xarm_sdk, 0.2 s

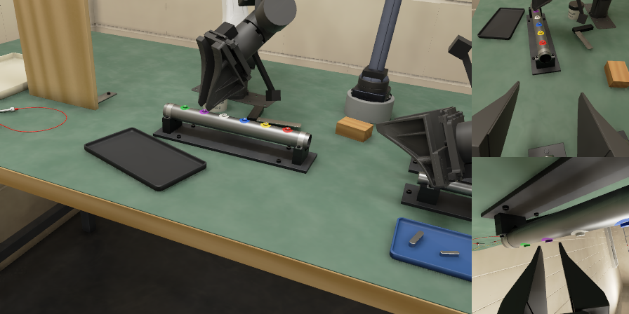R 294 -232 872, 74 -37 -56, 44 90 -1, 22. L 285 92 909, -8 -89 -45, -96 18 -19, 75. Camera 977 175 1189, -79 -40 -47, -47 88 4
right.set_servo_cartesian([294.0, -231.6, 872.3, -178.9, 55.9, 154.9])
right.set_gripper_position(248)
left.set_servo_cartesian([285.1, 92.5, 908.6, -156.6, -60.7, -121.4])
left.set_gripper_position(850)

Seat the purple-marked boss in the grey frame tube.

right.set_servo_cartesian([294.6, -230.0, 883.0, -183.5, 56.8, 151.0])
left.set_servo_cartesian([284.8, 92.3, 908.5, -156.6, -60.7, -121.5])
